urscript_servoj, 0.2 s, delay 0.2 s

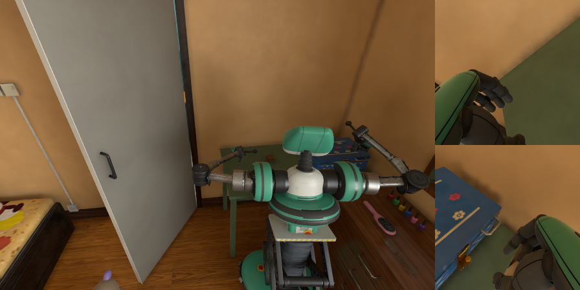R joints 110 98 -70 129 66 -103 98, 427 -446 273, 25 9 -97, 32 -95 0, 16, tips 15 25 124, 15 68 125, 7 44 74, -10 40 66, -22 39 60. L joints 96 84 -88 131 38 -58 68, 536 283 137, 27 2 -96, -96 -8 -27, 48, tips 15 -15 124, 21 -78 126, 4 -78 125, -12 -79 122, -27 -81 109. Torso joints 158. Base. Camera -751 379 1080, 84 3 -54, 2 -100 -3
servoj([1.9231, 1.7131, -1.2263, 2.2528, 1.1489, -1.8009, 1.7054]) # right
rq_move(212) # right
set_thumb([0.015, 0.025, 0.124]) # right
set_index([0.015, 0.068, 0.125]) # right
set_middle([0.007, 0.044, 0.074]) # right
set_ring([-0.010, 0.040, 0.066]) # right
set_little([-0.022, 0.039, 0.060]) # right
servoj([1.6742, 1.4577, -1.5341, 2.2884, 0.6566, -1.0186, 1.1906]) # left
rq_move(127) # left
set_thumb([0.015, -0.015, 0.124]) # left
set_index([0.021, -0.078, 0.126]) # left
set_middle([0.004, -0.078, 0.125]) # left
set_ring([-0.012, -0.079, 0.122]) # left
set_little([-0.027, -0.081, 0.109]) # left
set_torso([0.158])
set_base([0.000, 0.000, 0.0000])

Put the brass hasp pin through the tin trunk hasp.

halt
